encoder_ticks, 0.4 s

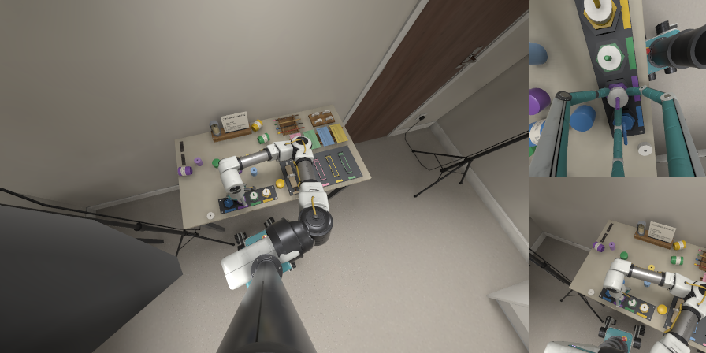R joints 70 29 -80 122 -107 99 141, 325 -8 39, 0 0 -100, -63 78 0, 34, tips 0 -23 199, 20 12 199, -20 12 199. Torso joints 378. Camera 48 -29 1017, 33 -15 -93, -42 -91 0
2842,2372,1140,3432,835,3179,3652,34,0,-23,199,20,12,199,-20,12,199,378

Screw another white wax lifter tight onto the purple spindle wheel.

2842,2372,1140,3432,835,3179,3651,43,0,-27,199,24,14,200,-23,15,200,378
